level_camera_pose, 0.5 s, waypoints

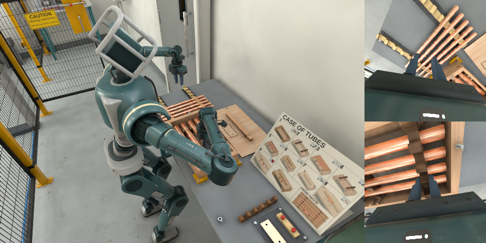R 51 831 750, -3 100 -1, 42 1 -91, 19. L -81 752 1246, 0 100 2, 79 1 -61, 32. Base. Camera 941, -5 66 75, 100 8 0
R513708438497600499542501409019 L480688562500600502579501439032 B500500500

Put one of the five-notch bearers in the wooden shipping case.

R513711438497600499542501409010
